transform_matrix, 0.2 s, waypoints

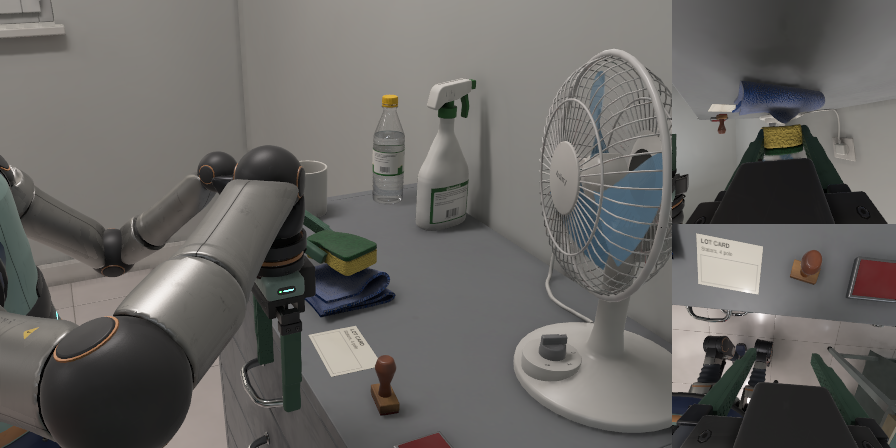R 365 -249 64, -1 0 -100, 1 -100 0, 80. L 536 22 65, 54 -75 -38, 81 59 -1, 46. Camera 193 -833 513, 35 84 -40, 92 -39 -1
right matrix: 1.000 0.005 -0.008 0.365 0.005 -1.000 -0.002 -0.249 -0.008 0.002 -1.000 0.064; gripper: 0.080
left matrix: -0.229 0.809 0.541 0.536 0.301 0.588 -0.751 0.022 -0.926 -0.009 -0.378 0.065; gripper: 0.046

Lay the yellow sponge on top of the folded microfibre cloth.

right matrix: 1.000 0.005 -0.008 0.365 0.005 -1.000 -0.002 -0.250 -0.008 0.002 -1.000 0.064
left matrix: -0.235 0.801 0.551 0.536 0.301 0.599 -0.742 0.022 -0.924 -0.009 -0.382 0.049; gripper: 0.045
